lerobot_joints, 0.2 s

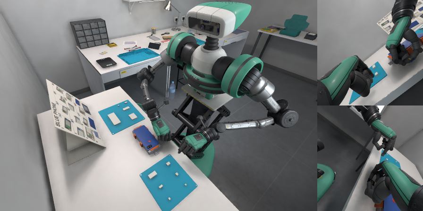R joints 48 29 -66 105 70 -61 -29, 368 66 812, -4 6 -100, 0 100 6, 3, tips 18 34 106, 19 59 108, 7 44 65, -10 41 58, -21 41 53. L joints -41 38 -2 142 -28 -25 55, 374 199 855, 57 -10 -82, -81 14 -58, 0, tips 21 -44 80, 17 -48 124, 6 -44 74, -10 -40 66, -23 -39 60. Torso joints 254. Base. Camera 719 471 1527, -45 -60 -66, -81 59 2
{"right_j1.pos": 48.3, "right_j2.pos": 28.7, "right_j3.pos": -65.9, "right_j4.pos": 105.3, "right_j5.pos": 70.0, "right_j6.pos": -61.4, "right_j7.pos": -28.6, "right_grip.pos": 3, "right_thumb_x.pos": 17.9, "right_thumb_y.pos": 33.5, "right_thumb_z.pos": 106.0, "right_index_x.pos": 18.8, "right_index_y.pos": 58.8, "right_index_z.pos": 108.3, "right_middle_x.pos": 6.6, "right_middle_y.pos": 44.1, "right_middle_z.pos": 65.0, "right_ring_x.pos": -10.2, "right_ring_y.pos": 41.2, "right_ring_z.pos": 58.0, "right_little_x.pos": -21.4, "right_little_y.pos": 41.2, "right_little_z.pos": 52.6, "left_j1.pos": -41.0, "left_j2.pos": 38.5, "left_j3.pos": -1.7, "left_j4.pos": 142.0, "left_j5.pos": -28.0, "left_j6.pos": -25.4, "left_j7.pos": 55.4, "left_grip.pos": 0, "left_thumb_x.pos": 21.4, "left_thumb_y.pos": -44.1, "left_thumb_z.pos": 80.2, "left_index_x.pos": 17.3, "left_index_y.pos": -47.9, "left_index_z.pos": 124.2, "left_middle_x.pos": 5.8, "left_middle_y.pos": -43.8, "left_middle_z.pos": 74.2, "left_ring_x.pos": -10.1, "left_ring_y.pos": -40.1, "left_ring_z.pos": 66.4, "left_little_x.pos": -22.5, "left_little_y.pos": -39.0, "left_little_z.pos": 60.1, "t1.pos": 253.6, "forward.pos": 0.0, "left.pos": 0.0, "turn_left.pos": 0.0}

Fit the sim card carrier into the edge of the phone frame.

{"right_j1.pos": 50.0, "right_j2.pos": 27.1, "right_j3.pos": -65.2, "right_j4.pos": 103.2, "right_j5.pos": 71.3, "right_j6.pos": -62.5, "right_j7.pos": -29.3, "right_grip.pos": 0, "right_thumb_x.pos": 17.9, "right_thumb_y.pos": 34.5, "right_thumb_z.pos": 105.0, "right_index_x.pos": 19.4, "right_index_y.pos": 55.8, "right_index_z.pos": 106.4, "right_middle_x.pos": 6.6, "right_middle_y.pos": 44.1, "right_middle_z.pos": 66.3, "right_ring_x.pos": -9.9, "right_ring_y.pos": 42.0, "right_ring_z.pos": 59.1, "right_little_x.pos": -21.3, "right_little_y.pos": 40.1, "right_little_z.pos": 53.7, "left_j1.pos": -40.9, "left_j2.pos": 38.5, "left_j3.pos": -1.7, "left_j4.pos": 142.0, "left_j5.pos": -28.0, "left_j6.pos": -25.4, "left_j7.pos": 55.4, "left_grip.pos": 0, "left_thumb_x.pos": 21.4, "left_thumb_y.pos": -44.2, "left_thumb_z.pos": 80.2, "left_index_x.pos": 17.3, "left_index_y.pos": -48.0, "left_index_z.pos": 124.3, "left_middle_x.pos": 5.8, "left_middle_y.pos": -43.8, "left_middle_z.pos": 74.2, "left_ring_x.pos": -10.3, "left_ring_y.pos": -40.1, "left_ring_z.pos": 66.6, "left_little_x.pos": -22.5, "left_little_y.pos": -39.1, "left_little_z.pos": 60.1, "t1.pos": 253.6, "forward.pos": 0.0, "left.pos": -0.1, "turn_left.pos": 0.0}
